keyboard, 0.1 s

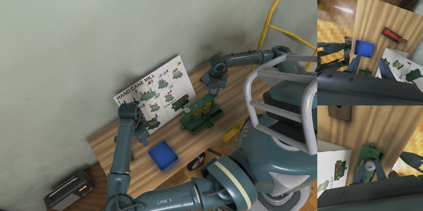R 166 901 680, 0 100 0, 92 0 -38, 27. L -183 797 387, 0 100 0, -60 0 80, 52. Base. Camera 1053, -11 82 56, 99 14 0

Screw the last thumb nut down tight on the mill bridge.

R> e12 x27
